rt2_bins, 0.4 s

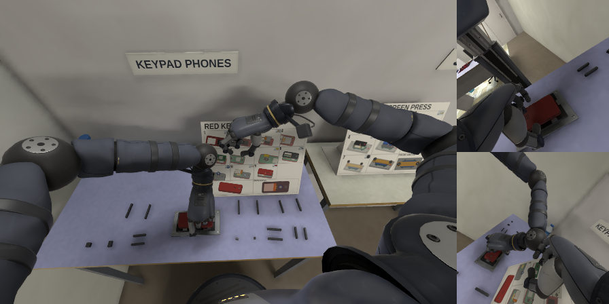R 424 -151 223, -2 26 -96, 29 93 25, 10, tips 17 30 107, 18 65 107, 7 44 74, -10 40 66, -21 39 60. L 360 6 37, 6 13 -99, 95 -30 2, 31, tips 16 -15 108, 16 -79 109, 7 -44 72, -10 -40 62, -21 -39 57. Base. Head -19 49. Camera 124 -26 607, 62 -21 -75, -32 -95 0

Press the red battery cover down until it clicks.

0 128 128 128 128 128 128 230 128 128 128 128 128 128 128 128 128 128 128 128 128 128 128 129 128 136 128 128 128 172 128 128 128 128 128 128 128 128 128 128 127 130 128 128 129 128 128 128 128 128
